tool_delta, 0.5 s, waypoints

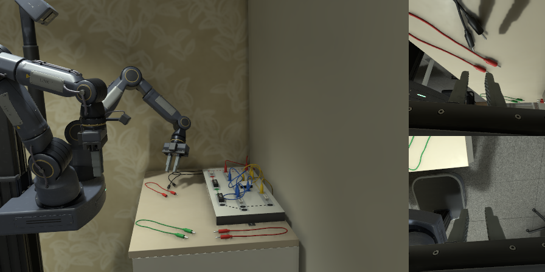R -308 305 1061, 0 100 0, 8 0 -100, 25. L -162 484 1657, -22 80 -55, 93 0 -36, 25. Base. Camera 1371, -1 20 98, 100 3 0

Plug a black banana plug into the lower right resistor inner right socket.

R500500500 L534474528478474476500 B500500500
